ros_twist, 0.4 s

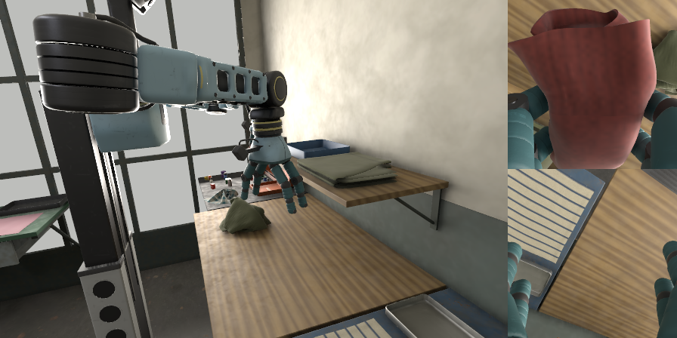R 329 -340 381, 0 0 -100, -51 86 0, 112, tips 19 -66 131, 19 66 131, -19 66 131, -19 -66 131. L 439 46 396, 6 0 -100, -52 85 -4, 19, tips 19 18 131, 19 -18 131, -19 -19 131, -19 18 131. Base. Camera 164 -855 589, 24 94 -25, 96 -26 -8

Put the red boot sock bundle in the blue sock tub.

right_twist: {linear: {x: 0.000, y: 0.000, z: 0.000}, angular: {x: 0.00, y: 0.00, z: 0.00}}
right_gripper: {position: 0.112}
right_thumb: {thumb_x: 0.000, thumb_y: 0.000, thumb_z: 0.000}
right_index: {index_x: 0.000, index_y: 0.000, index_z: 0.000}
right_middle: {middle_x: 0.000, middle_y: 0.000, middle_z: 0.000}
right_ring: {ring_x: 0.000, ring_y: 0.000, ring_z: 0.000}
left_twist: {linear: {x: 0.070, y: 0.042, z: 0.054}, angular: {x: -0.04, y: -0.08, z: 0.57}}
left_gripper: {position: 0.018}
left_thumb: {thumb_x: 0.000, thumb_y: 0.000, thumb_z: 0.000}
left_index: {index_x: 0.000, index_y: 0.000, index_z: 0.000}
left_middle: {middle_x: 0.000, middle_y: 0.000, middle_z: 0.000}
left_ring: {ring_x: 0.000, ring_y: 0.000, ring_z: 0.000}
cmd_vel: {linear: {x: 0.000, y: 0.000}, angular: {z: 0.000}}
